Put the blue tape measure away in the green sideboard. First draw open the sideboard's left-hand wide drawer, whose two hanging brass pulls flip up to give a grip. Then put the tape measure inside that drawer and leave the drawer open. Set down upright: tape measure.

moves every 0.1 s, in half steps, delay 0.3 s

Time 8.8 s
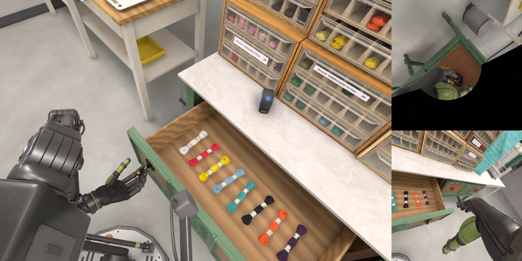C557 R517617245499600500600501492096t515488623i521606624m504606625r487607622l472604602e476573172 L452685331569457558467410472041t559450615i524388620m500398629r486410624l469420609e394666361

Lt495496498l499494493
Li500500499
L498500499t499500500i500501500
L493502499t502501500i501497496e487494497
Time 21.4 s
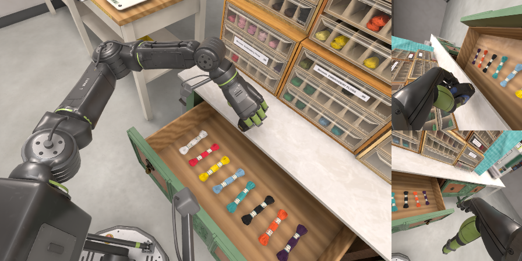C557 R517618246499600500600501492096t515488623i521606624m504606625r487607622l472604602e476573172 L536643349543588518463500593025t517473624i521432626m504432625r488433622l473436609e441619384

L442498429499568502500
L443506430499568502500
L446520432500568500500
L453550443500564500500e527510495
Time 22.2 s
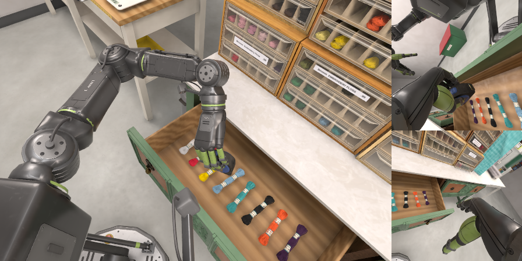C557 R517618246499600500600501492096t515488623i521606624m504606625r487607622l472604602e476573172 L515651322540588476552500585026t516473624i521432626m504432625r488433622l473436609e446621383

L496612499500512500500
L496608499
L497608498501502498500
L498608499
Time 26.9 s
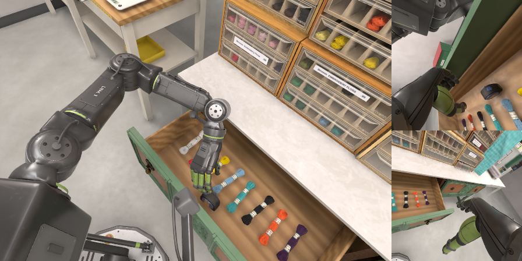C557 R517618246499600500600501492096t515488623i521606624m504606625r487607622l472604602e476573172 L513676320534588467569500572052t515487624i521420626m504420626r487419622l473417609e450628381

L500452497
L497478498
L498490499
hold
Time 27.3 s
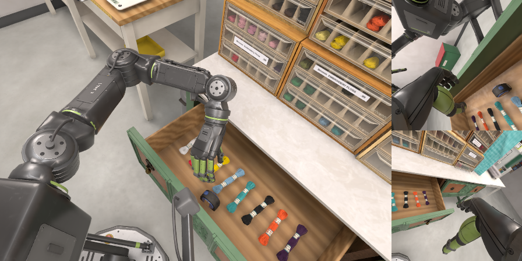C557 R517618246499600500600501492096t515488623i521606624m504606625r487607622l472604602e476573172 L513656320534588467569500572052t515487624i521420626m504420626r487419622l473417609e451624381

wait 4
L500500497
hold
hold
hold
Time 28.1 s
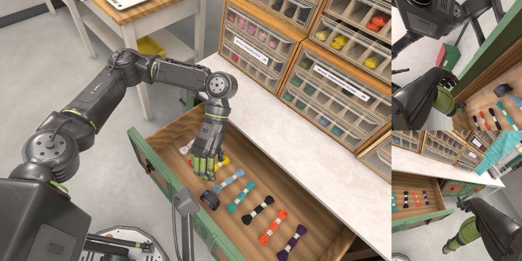C557 R517618246499600500600501492096t515488623i521606624m504606625r487607622l472604602e476573172 L513655320534588467569500572052t515487624i521420626m504420626r487419622l473417609e451624381

hold
hold
hold
hold
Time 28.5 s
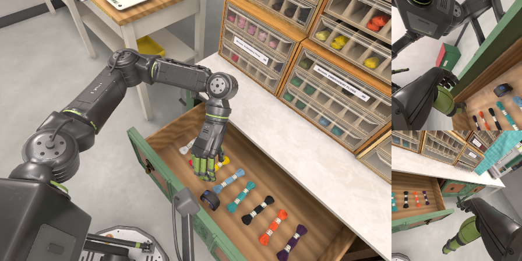C557 R517618246499600500600501492096t515488623i521606624m504606625r487607622l472604602e476573172 L513656320534588467569500572052t515487624i521420626m504420626r487419622l473417609e451624381

hold
hold
hold
hold
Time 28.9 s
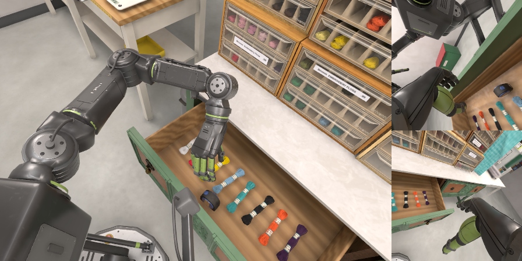C557 R517618246499600500600501492096t515488623i521606624m504606625r487607622l472604602e476573172 L513656320534588467569500572052t515487624i521420626m504420626r487419622l473417609e451624381

done
